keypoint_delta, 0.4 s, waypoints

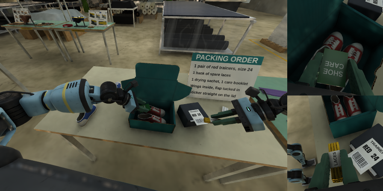R 294 372 232, -72 67 17, 23 0 97, 19. L 5 435 353, 71 68 19, 27 -1 -96, 44. Base. Camera 544, 0 71 71, 100 0 0

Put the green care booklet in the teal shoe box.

R500500500503500518495500481 L500531505497499510503499491 B500500500
